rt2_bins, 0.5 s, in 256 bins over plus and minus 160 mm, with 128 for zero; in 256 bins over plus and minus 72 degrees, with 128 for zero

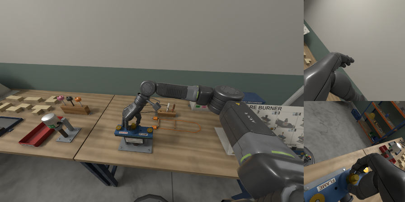R 426 -17 993, 0 -1 -100, -23 97 -1, 21, tips 14 28 124, 24 65 125, 6 64 124, -9 40 59, -21 40 54. L 333 184 1447, 70 -70 -8, -71 -68 -19, 96, tips 15 12 123, 21 -106 124, 4 -106 125, -13 -107 122, -28 -104 102. Base. Head -15 38. Camera 84 -22 1428, 75 -20 -63, -26 -97 1

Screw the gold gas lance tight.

0 127 128 128 128 128 54 238 129 128 128 128 128 128 128 127 128 127 129 127 128 129 126 128 128 128 128 128 128 0 128 128 128 128 128 128 128 128 128 128 128 128 128 128 128 128 128 128 128 128
